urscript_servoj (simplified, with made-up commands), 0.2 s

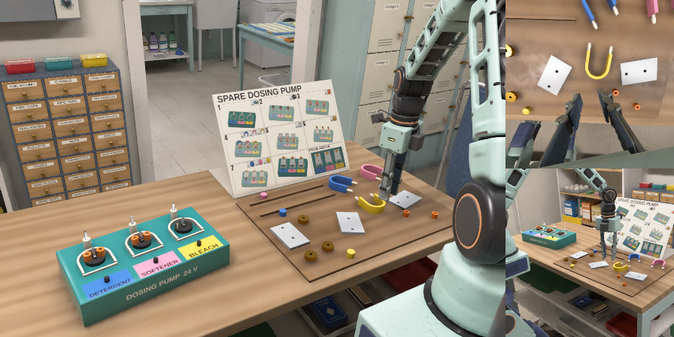R joints 31 31 1 107 0 42 -48, 437 -240 102, 0 1 -100, 31 -95 -1, 34. Torso joints 344. Base. Camera -208 512 635, 78 -43 -46, -47 -88 3
servoj([0.5482, 0.5417, 0.0170, 1.8676, -0.0081, 0.7397, -0.8425])
rq_move(193)
set_torso([0.344])
set_base([0.000, 0.000, 0.0000])

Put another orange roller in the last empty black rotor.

servoj([0.6238, 0.6116, -0.0124, 1.8023, 0.0208, 0.7267, -0.8511])
